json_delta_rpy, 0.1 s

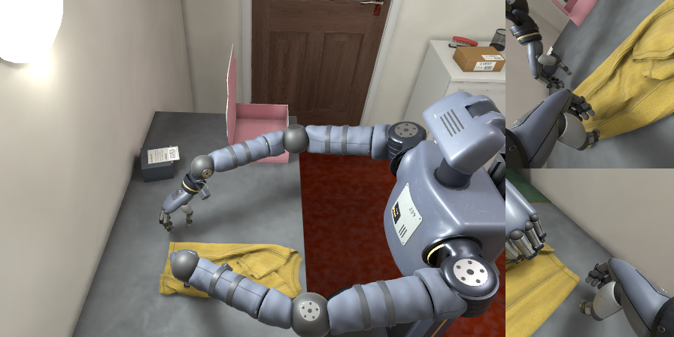R 750 -128 861, -6 19 -98, 96 30 0, 36, tips 15 22 124, 21 72 125, 4 72 125, -13 73 122, -28 74 109. L 705 49 849, 20 10 -98, -7 99 9, 27, tips 15 -26 124, 21 -68 125, 4 -67 125, -12 -69 122, -27 -71 109. Base. Camera 523 635 1879, -1 -71 -70, -100 0 1

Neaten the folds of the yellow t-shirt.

{"right": {"position": {"x": -0.2, "y": -2.6, "z": 0.7}}, "left": {"position": {"x": -0.1, "y": 0.1, "z": -5.0}, "rotation": {"roll": -0.3, "pitch": -0.2, "yaw": -0.7}, "middle": {"middle_x": 0.0, "middle_y": -1.1, "middle_z": 0.0}}}
